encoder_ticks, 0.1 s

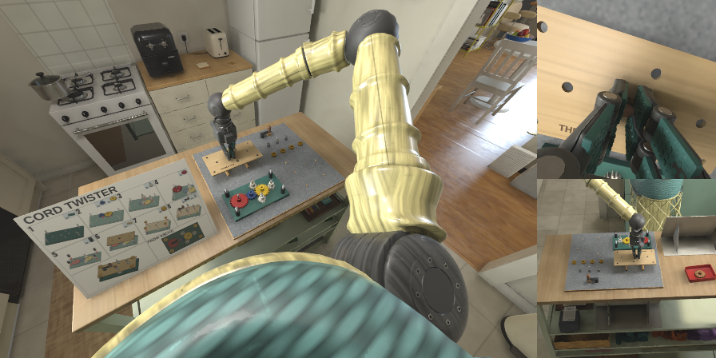R joints 117 46 44 104 -76 -62 53, 741 -288 1000, 0 0 -100, -10 -99 0, 11. Torso joints 749. Base. Head -36 50. Camera 113 -46 1594, 52 -38 -76, -59 -81 0
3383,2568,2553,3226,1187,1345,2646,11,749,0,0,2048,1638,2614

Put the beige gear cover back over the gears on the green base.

3422,2586,2541,3273,1188,1333,2666,0,749,0,0,2048,1638,2613
